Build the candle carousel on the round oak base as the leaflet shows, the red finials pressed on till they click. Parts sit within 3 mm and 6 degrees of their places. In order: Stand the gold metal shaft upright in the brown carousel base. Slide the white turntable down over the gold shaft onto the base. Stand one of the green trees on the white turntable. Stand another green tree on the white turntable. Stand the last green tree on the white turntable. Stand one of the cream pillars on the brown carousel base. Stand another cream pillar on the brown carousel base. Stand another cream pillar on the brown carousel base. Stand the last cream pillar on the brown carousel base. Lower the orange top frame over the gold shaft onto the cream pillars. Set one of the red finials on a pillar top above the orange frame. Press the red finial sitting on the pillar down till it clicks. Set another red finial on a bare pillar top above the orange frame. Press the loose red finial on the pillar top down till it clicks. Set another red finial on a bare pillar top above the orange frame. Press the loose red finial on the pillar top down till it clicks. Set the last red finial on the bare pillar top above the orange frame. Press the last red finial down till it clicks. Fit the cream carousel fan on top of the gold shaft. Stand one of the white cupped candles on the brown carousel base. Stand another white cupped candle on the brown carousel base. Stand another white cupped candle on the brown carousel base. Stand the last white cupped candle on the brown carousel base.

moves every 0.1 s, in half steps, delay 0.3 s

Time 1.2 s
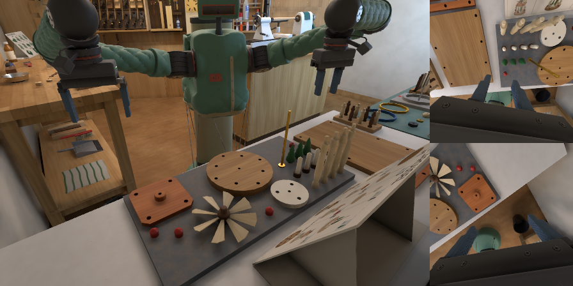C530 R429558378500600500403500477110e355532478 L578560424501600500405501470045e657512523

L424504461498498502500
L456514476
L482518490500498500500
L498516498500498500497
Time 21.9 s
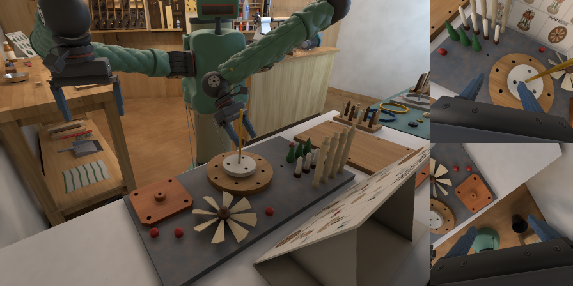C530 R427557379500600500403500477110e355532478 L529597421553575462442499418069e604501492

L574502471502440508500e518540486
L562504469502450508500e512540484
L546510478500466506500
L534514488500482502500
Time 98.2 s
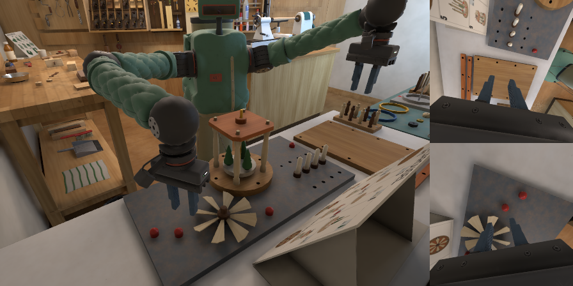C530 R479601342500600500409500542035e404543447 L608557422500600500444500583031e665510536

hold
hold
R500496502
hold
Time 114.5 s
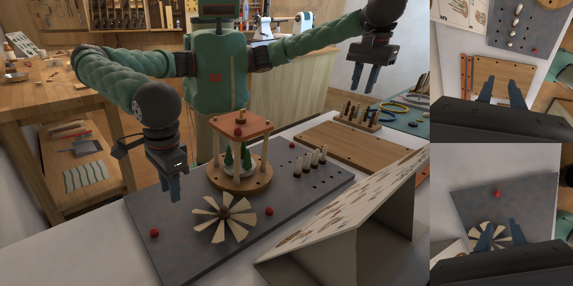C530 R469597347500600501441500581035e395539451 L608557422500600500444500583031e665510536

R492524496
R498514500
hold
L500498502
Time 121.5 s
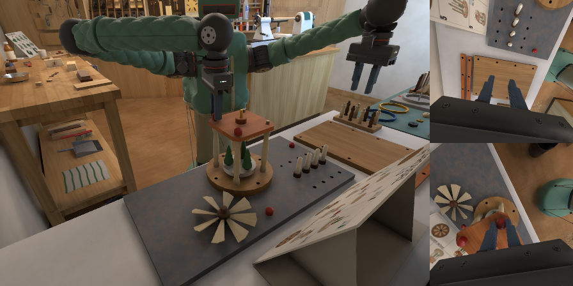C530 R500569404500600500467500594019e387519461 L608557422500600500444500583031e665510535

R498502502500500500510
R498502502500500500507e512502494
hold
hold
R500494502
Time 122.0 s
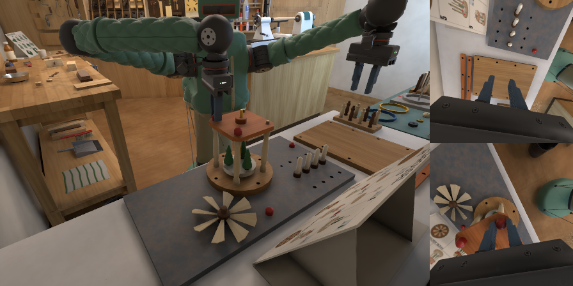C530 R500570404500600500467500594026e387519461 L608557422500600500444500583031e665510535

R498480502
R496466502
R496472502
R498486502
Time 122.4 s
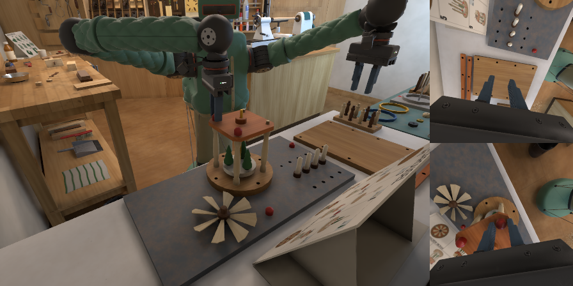C530 R500569404500600500467500594026e387518461 L608557422500600500444500583031e665510535

hold
R498496502500500498482
hold
hold
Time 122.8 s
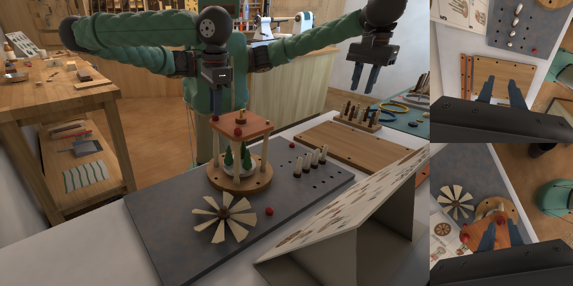C530 R499565404500600500467500594026e387517462 L608557422500600500444500583031e665510535

R500498502
hold
hold
hold
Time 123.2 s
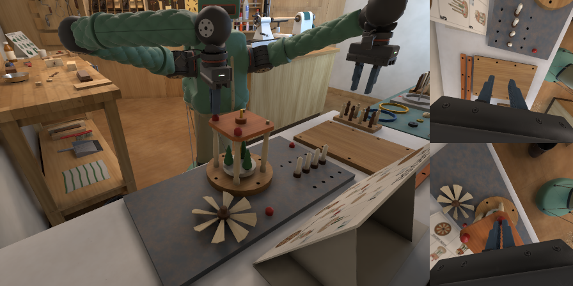C530 R499565404500600500467500594007e386518462 L608557422500600500444500583031e665510535

R498506502
R498516502
R498518502
R498520502
hold
R498516500
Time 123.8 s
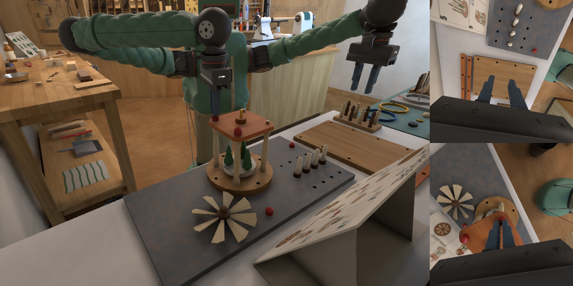C530 R499566404501600500467500594007e386518462 L608557422500600500444500583031e665510535

R498506500
R498498502500500502520
R498496504
R498494504
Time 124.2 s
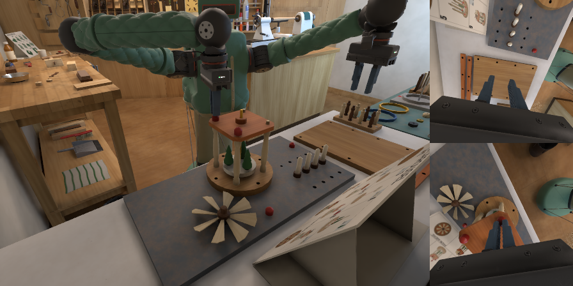C530 R499567404501600500467501594007e386518462 L608557422500600500444500583031e665511535

hold
R500496504
R500512502
R500524502e510512490
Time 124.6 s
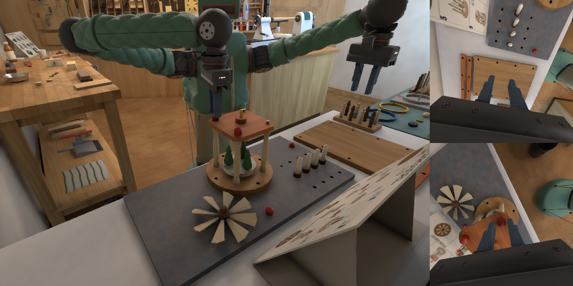C530 R499566404500600500467500594027e386518462 L608557422500600500444500583031e665510535

R498520500e508510492
R498506502
hold
R500496504500500500473
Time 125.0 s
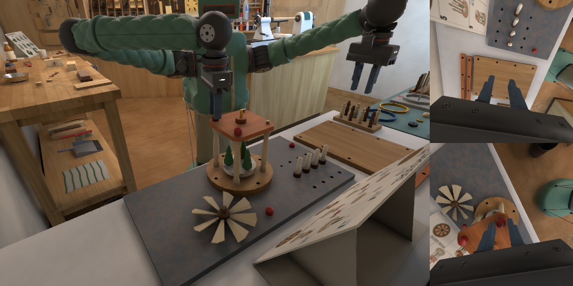C530 R499570404500600500467500594027e386519462 L608557422500600500444500583031e665510535

R500496502
hold
hold
hold
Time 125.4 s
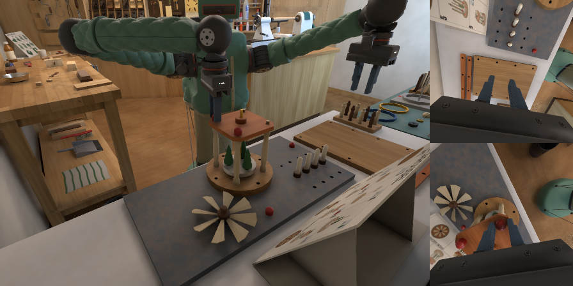C530 R499570404500600500467500594027e386519462 L608557422500600500444500583031e665510535

hold
hold
R498494502
R498490502
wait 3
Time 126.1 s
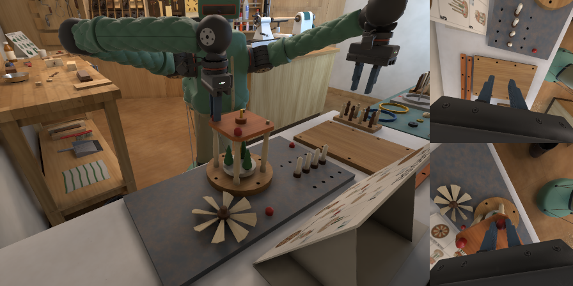C530 R499570404500600500467500594019e386519462 L608557422500600500444500583031e665510535

hold
hold
R500498502
R500502502500500500516
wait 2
R498498502
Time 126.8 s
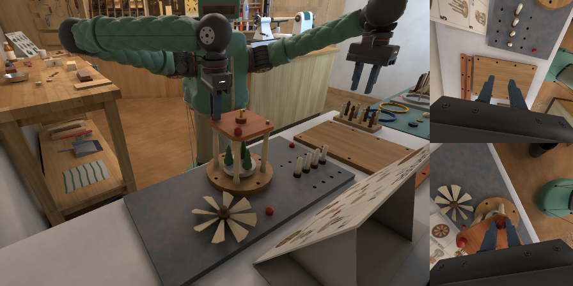C530 R499569404500600500467500594019e386519462 L608557422500600500444500583031e665510535

hold
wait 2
R482494496 L488512510
R460490490 L474530518
R430484479 L454552526e498518484
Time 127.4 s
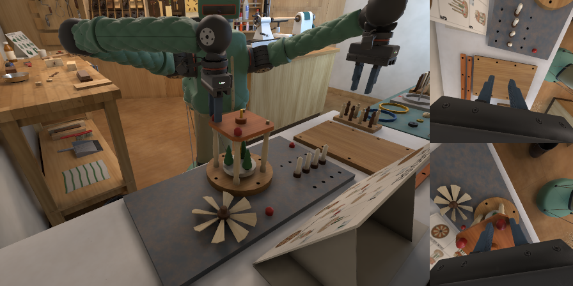C530 R499570404500600500467500594035e386519461 L608557422500600500444500583031e665510535

R406480471e456514520 L436570535500500500503e498520480
R388478463e448514525 L420588543e496524476
R374476457e444518529 L414598547e494528470
R368476455e448520527 L412602549e490528464
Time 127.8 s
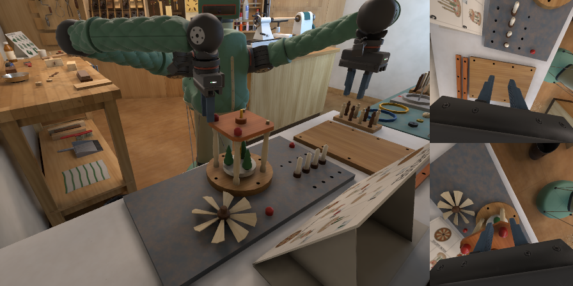C530 R489568400500600500467500594035e378521465 L601565426500600500444500583031e666513535

R372474457e454518524 L416600549e488530462
R372472457e460518524 L420594547e486528458
R376474459e466516520 L434580539e482528458
R384476461e474514516 L454566528e486526464
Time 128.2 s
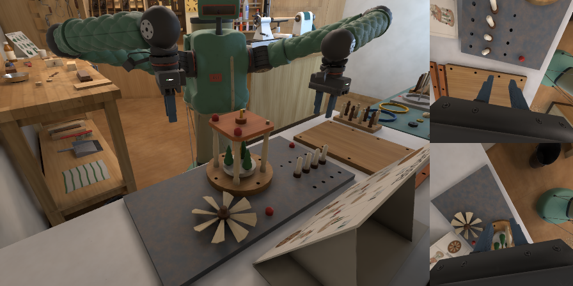C530 R463564391500600500467500594035e365524473 L584586435501600500444500583034e665517530

R402478467e484510510 L478548516e492524474
R430482477e494506502 L494530508e494520482
R454486484 L500516502
R472492492 L502506502
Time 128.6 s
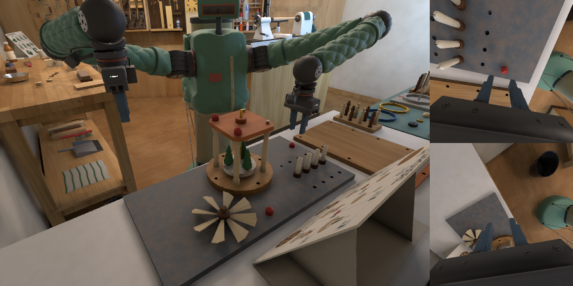C530 R437559382500600500467500594035e357526479 L571603442501600500444500583034e663521525

R482494496
hold
R500496502
hold
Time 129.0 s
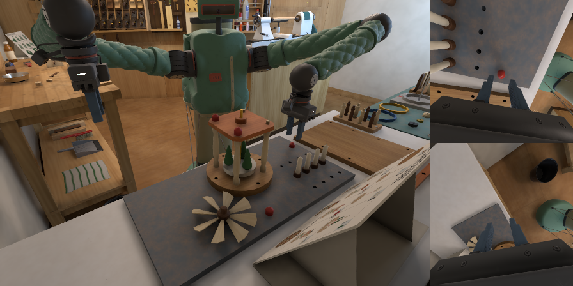C530 R428558379500600500467500594035e355527480 L571606442500600500444500583034e663522524

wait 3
R504494504
hold
hold
R502496502
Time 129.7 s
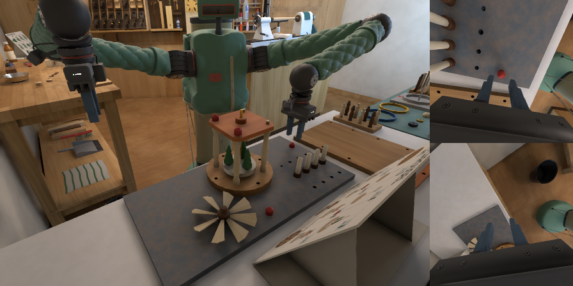C530 R427557379500600500467500594035e355527480 L571606442500600500444500583034e663522524

hold
hold
L500514502
L500530502
L500538502
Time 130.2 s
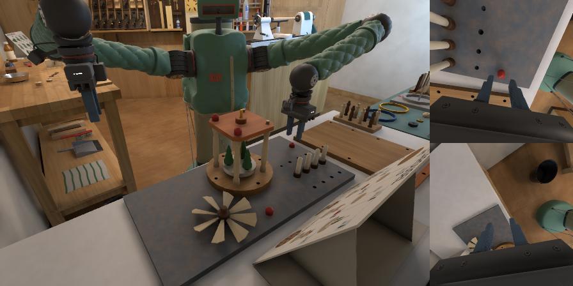C530 R427557379500600500467500594035e355527480 L571606442500600500444500583034e663522524

L502534502
L502524502e494514486
R502496504 L502514502e494508488
L500504502
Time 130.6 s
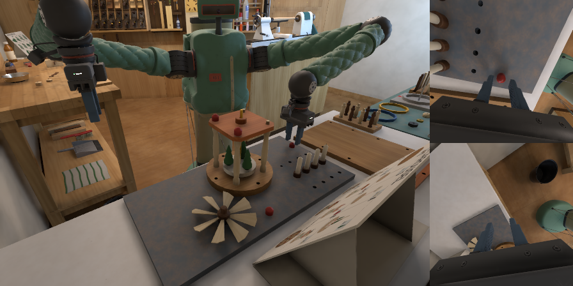C530 R427557379500600500467500594035e355527480 L571614442500600500444500583034e663526522

hold
hold
L502498502500500502466
hold
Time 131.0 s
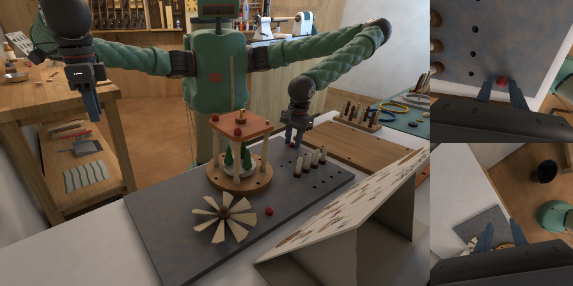C530 R427557379500600500467500594035e355527480 L571616442500600500444500583034e663526522

hold
hold
hold
hold
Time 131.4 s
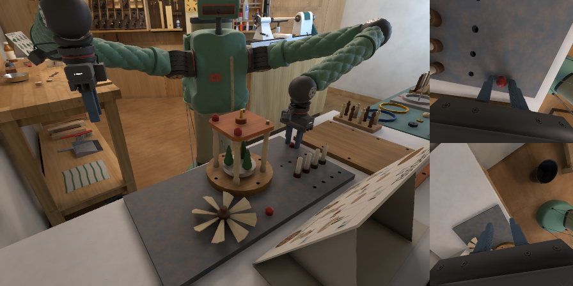C530 R428557379500600500467500594035e355527480 L571616442499600500444499583021e663526522

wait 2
L498478502
L492458500
L470434488e472476478
L446420475e452466460
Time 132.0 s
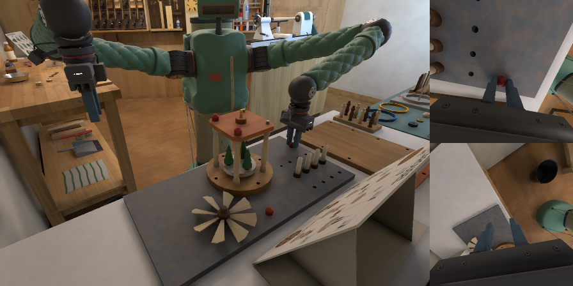C530 R428557379500600500467500594035e355527480 L571615442499600500444499583020e663526522

L424404465e435458449
L414400461e423456443
L410396459e417456443
L410396459e415460445
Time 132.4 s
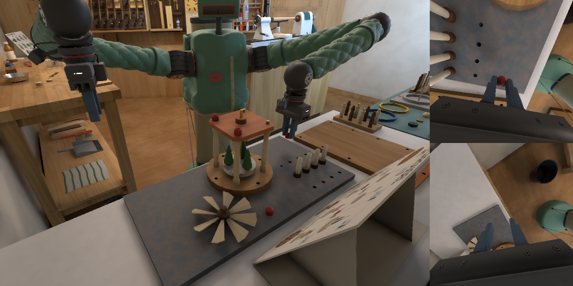C530 R427557379500600500467500594035e355527480 L560599437499600500444499583020e655518517

L412400461e413464449
L412398461e410466451
L414402461e408468453
L420412465498500500500e414474457
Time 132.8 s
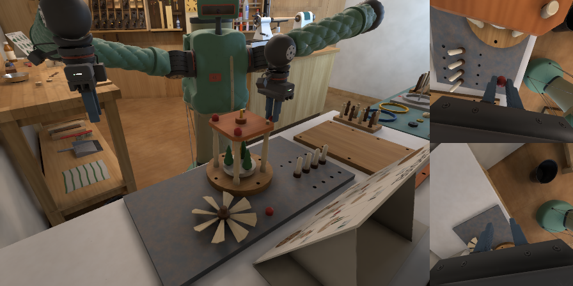C530 R428557379500600500467500594035e355527480 L541578428500600501444499583020e639508508

L436434473e428484463
L454458478e442494469
L476492488
L492516498
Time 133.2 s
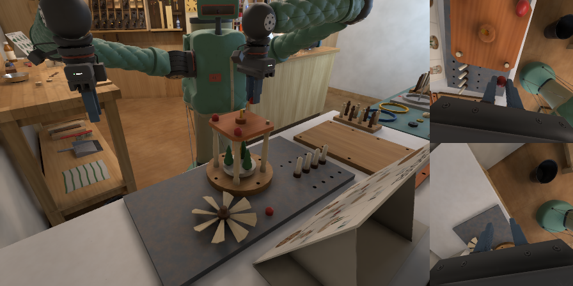C530 R427557379500600500467500594035e355527480 L524561420500600500444500583020e623500501

L500522502
L502516502
hold
L500500504
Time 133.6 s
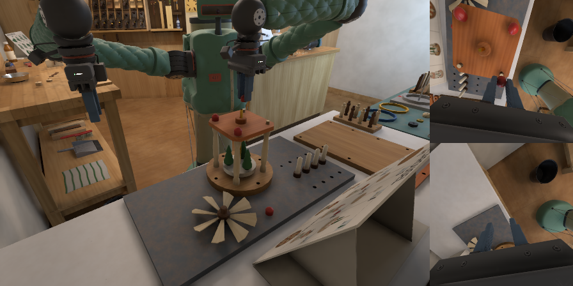C530 R428557379500600500467500594035e355527480 L521562418500600500444500583020e620501499

hold
hold
hold
hold
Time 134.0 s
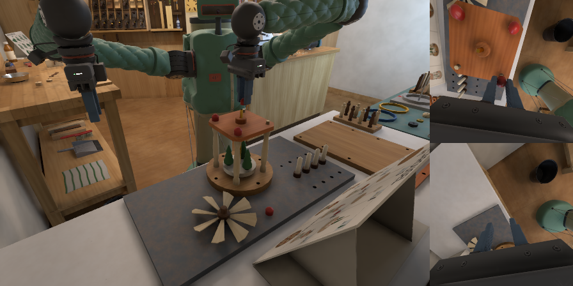C530 R427557379500600500467500594035e355527480 L521563419500600500444500583020e620501499

L502508502
L502518502
L502518502
L502510502
L502506504
L500506504
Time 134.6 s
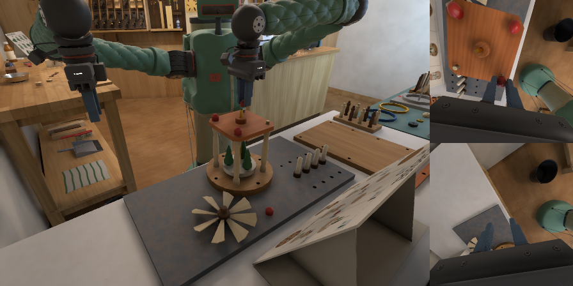C530 R427557379500600500467500594035e355527480 L521566418500600500444500583020e620503498

L500504504
L502502504
L502500502e488506490
hold
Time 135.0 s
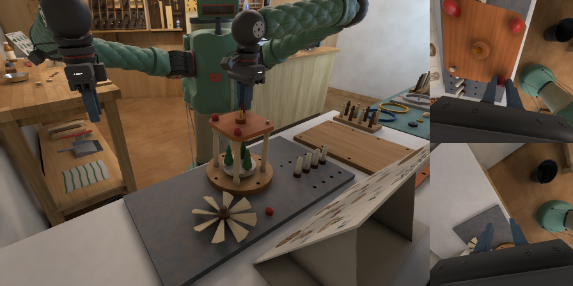C530 R428557379500600500467500594035e355527480 L521568418500600500444500583020e620504498

hold
hold
L502500504
L502504504500500500510
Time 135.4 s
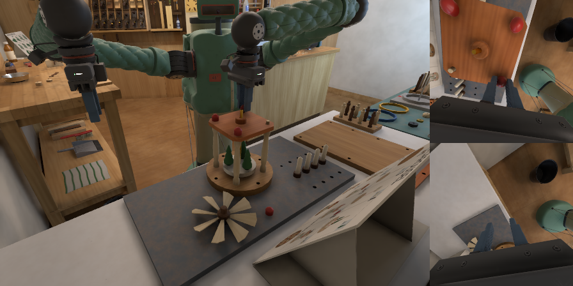C530 R427557379500600500467500594035e355527480 L521569418500600500444500583020e620503498

L502502502500500500506
hold
hold
L500494504
L502480504
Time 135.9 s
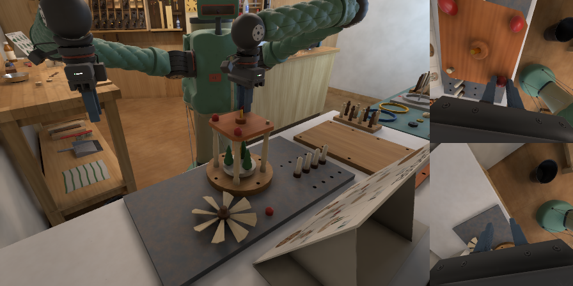C530 R428557379500600500467500594035e355527480 L521570418500600500444500583030e620504498

L502468504
L502472502
hold
hold
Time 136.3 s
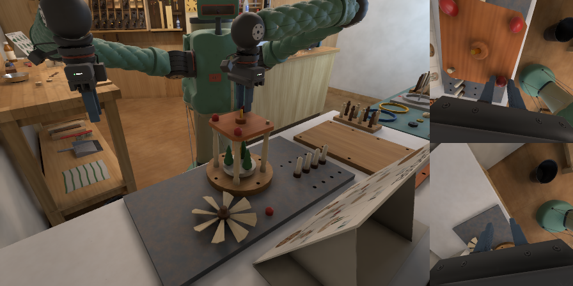C530 R427557379500600500467500594035e355527480 L521567418500600500444500583026e620503498

L502498502500500500483
hold
hold
hold
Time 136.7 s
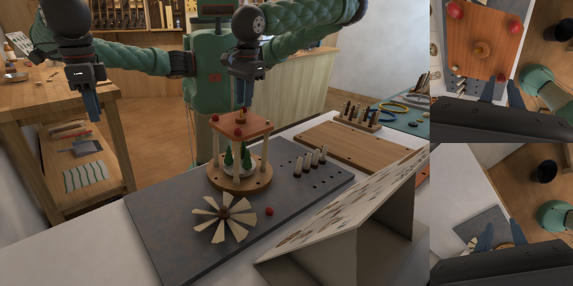C530 R427557379500600500467500594035e355527480 L521565418500600500444500583026e620502498

L502498504
L502506502
L502516502
L502518502e488512486
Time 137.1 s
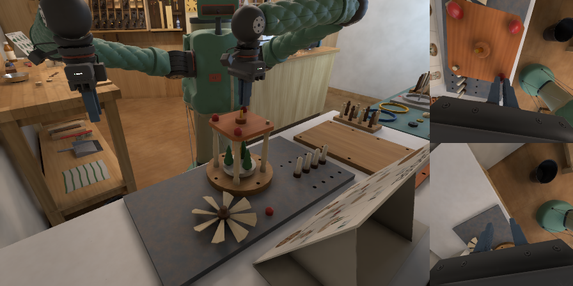C530 R427557379500600500467500594035e355527480 L521565418500600500444500583008e620502498

L502518504e488512486
hold
L502514502
L502504500
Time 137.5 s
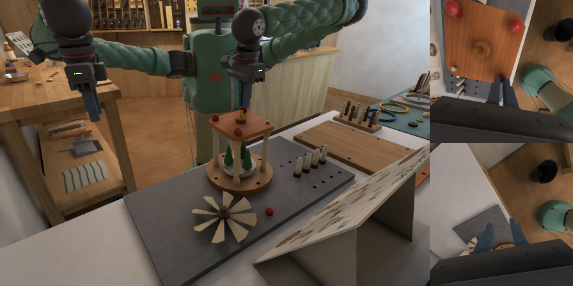C530 R427557379500600500467500594035e355527480 L521567419500600500444500583008e620502498

L502494502500500498519
L502492504
L500492506500500500500
hold
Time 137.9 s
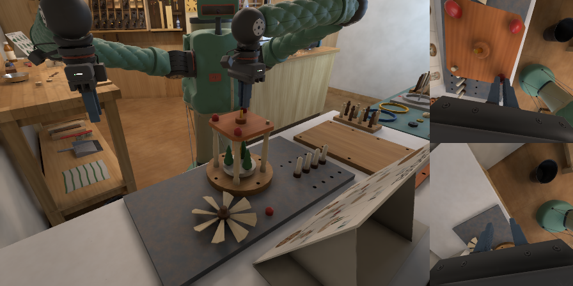C530 R428558378500600500467500594035e355527480 L521566418500600500444500583009e620502498

L502498504
L502512502
L502524502
L502520502
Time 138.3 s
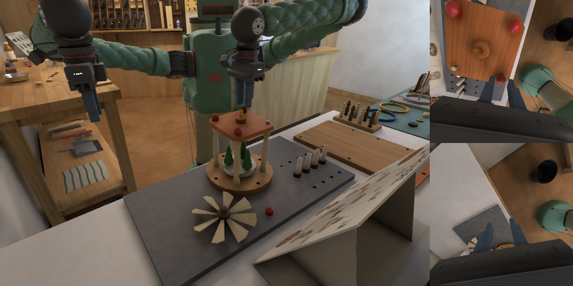C530 R427557379500600500467500594035e355527480 L521566419500600500444500583028e620502498

hold
hold
L500496504500500500473
hold
